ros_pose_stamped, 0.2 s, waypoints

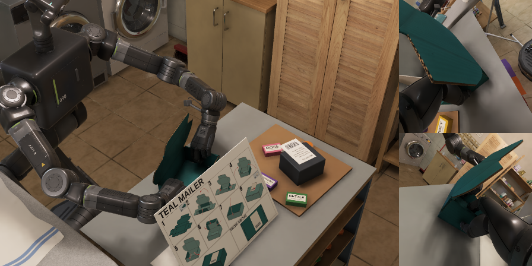R 578 -106 899, 3 45 -89, -7 89 44, 5, tips 15 40 122, 24 60 124, 7 60 125, -11 45 58, -22 42 51. L 556 107 894, 6 3 -100, 0 100 3, 4, tips 15 -37 123, 22 -57 124, 6 -55 123, -10 -43 55, -22 -42 51. Base. Camera 1258 -1154 2279, -37 66 -66, 88 48 -1
right_pose: {position: {x: 0.5777, y: -0.1062, z: 0.8992}, orientation: {x: -0.032, y: 0.973, z: 0.229, w: 0.025}}
right_gripper: {position: 0.0055}
right_thumb: {thumb_x: 0.0148, thumb_y: 0.0396, thumb_z: 0.1223}
right_index: {index_x: 0.0237, index_y: 0.0600, index_z: 0.1241}
right_middle: {middle_x: 0.0070, middle_y: 0.0601, middle_z: 0.1247}
right_ring: {ring_x: -0.0108, ring_y: 0.0448, ring_z: 0.0583}
right_little: {little_x: -0.0216, little_y: 0.0419, little_z: 0.0506}
left_pose: {position: {x: 0.5556, y: 0.1066, z: 0.8937}, orientation: {x: 0.000, y: 0.999, z: 0.016, w: 0.030}}
left_gripper: {position: 0.0036}
left_thumb: {thumb_x: 0.0153, thumb_y: -0.0374, thumb_z: 0.1230}
left_index: {index_x: 0.0222, index_y: -0.0568, index_z: 0.1239}
left_middle: {middle_x: 0.0064, middle_y: -0.0553, middle_z: 0.1225}
left_ring: {ring_x: -0.0104, ring_y: -0.0434, ring_z: 0.0554}
left_little: {little_x: -0.0220, little_y: -0.0417, little_z: 0.0513}
base: {forward: 0.0000, left: 0.0000, turn_left: 0.000}

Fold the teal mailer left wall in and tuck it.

right_pose: {position: {x: 0.5766, y: -0.1027, z: 0.8943}, orientation: {x: -0.049, y: 0.984, z: 0.171, w: 0.013}}
right_gripper: {position: 0.0000}
right_thumb: {thumb_x: 0.0175, thumb_y: 0.0630, thumb_z: 0.1113}
right_index: {index_x: 0.0221, index_y: 0.0510, index_z: 0.1211}
right_middle: {middle_x: 0.0049, middle_y: 0.0481, middle_z: 0.1187}
right_ring: {ring_x: -0.0108, ring_y: 0.0439, ring_z: 0.0573}
right_little: {little_x: -0.0211, little_y: 0.0413, little_z: 0.0515}
left_pose: {position: {x: 0.5545, y: 0.1059, z: 0.8852}, orientation: {x: 0.000, y: 1.000, z: 0.017, w: 0.026}}
left_gripper: {position: 0.0000}
left_thumb: {thumb_x: 0.0176, thumb_y: -0.0607, thumb_z: 0.1129}
left_index: {index_x: 0.0213, index_y: -0.0473, index_z: 0.1200}
left_middle: {middle_x: 0.0055, middle_y: -0.0459, middle_z: 0.1178}
left_ring: {ring_x: -0.0105, ring_y: -0.0433, ring_z: 0.0555}
left_little: {little_x: -0.0214, little_y: -0.0417, little_z: 0.0513}
base: {forward: 0.0000, left: 0.0001, turn_left: 0.000}
